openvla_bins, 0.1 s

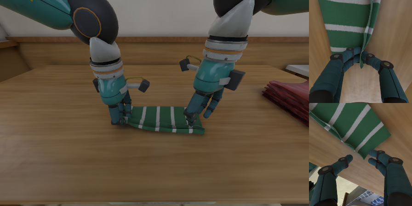R 116 34 278, 0 79 62, 76 -40 51, 37, tips 0 -27 145, 12 26 147, -12 27 147. L -94 48 319, 1 75 66, -4 66 -75, 0, tips 0 9 145, 12 -5 147, -12 -5 145. Base. Head 0 38. Camera 1058, 0 -79 -62

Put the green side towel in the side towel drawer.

128 128 128 127 139 136 74 128 128 128 128 128 128 128 128 128 128 128 128 128 128 128 0 128 128 128 128 128 128 128 128 128 128 128 128 128 128
